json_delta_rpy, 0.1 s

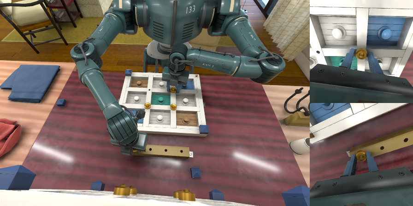R 596 -130 59, 0 1 -100, 13 99 1, 29. L 301 20 54, 0 0 -100, 21 98 0, 40. Base. Camera 732 -32 599, -54 -5 -84, -7 100 -2

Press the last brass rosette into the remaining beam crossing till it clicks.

{"right": {"position": {"x": 0.0, "y": 0.0, "z": 3.0}, "grip": 0.00}, "left": {"position": {"x": 0.0, "y": 0.1, "z": 2.6}}}
